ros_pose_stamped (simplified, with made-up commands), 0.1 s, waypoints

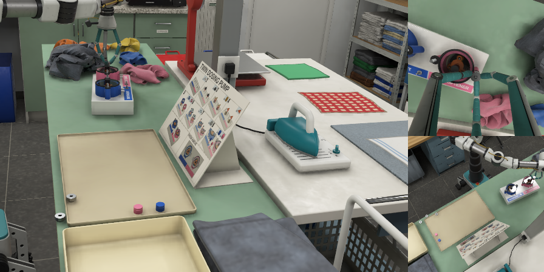R 625 195 124, 0 1 -100, 40 92 0, 19, tips 0 -16 198, 9 13 198, -13 9 199. Base. Camera 61 -1924 752, 41 82 -40, 91 -42 7
pose: {position: {x: 0.6246, y: 0.1954, z: 0.1241}, orientation: {x: -0.203, y: -0.979, z: -0.003, w: 0.002}}
gripper: {position: 0.0191}
thumb: {thumb_x: 0.0000, thumb_y: -0.0162, thumb_z: 0.1982}
index: {index_x: 0.0086, index_y: 0.0132, index_z: 0.1979}
middle: {middle_x: -0.0129, middle_y: 0.0094, middle_z: 0.1987}
base: {forward: 0.0000, left: 0.0000, turn_left: 0.000}

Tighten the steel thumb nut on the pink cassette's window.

pose: {position: {x: 0.6244, y: 0.1942, z: 0.1248}, orientation: {x: -0.178, y: -0.984, z: 0.001, w: 0.002}}
gripper: {position: 0.0057}
thumb: {thumb_x: 0.0000, thumb_y: -0.0132, thumb_z: 0.1967}
index: {index_x: 0.0051, index_y: 0.0113, index_z: 0.1964}
middle: {middle_x: -0.0094, middle_y: 0.0059, middle_z: 0.1973}
base: {forward: 0.0000, left: 0.0004, turn_left: 0.000}
